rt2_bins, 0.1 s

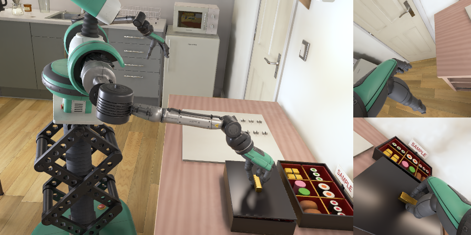R 478 -643 81, 4 -3 -100, 93 -37 5, 5, tips 15 33 124, 15 60 126, 6 45 63, -10 43 56, -22 42 51. L 423 338 211, 0 0 -100, -98 -18 0, 96, tips 15 12 123, 21 -106 124, 4 -106 125, -13 -107 122, -28 -104 102. Base. Camera -73 -1354 689, 32 85 -43, 95 -32 7

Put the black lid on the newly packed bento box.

0 128 128 126 129 129 128 255 128 128 128 128 128 128 128 128 128 128 128 128 128 128 128 128 128 128 128 128 128 0 128 128 128 128 128 128 128 128 128 128 128 128 128 128 128 128 128 128
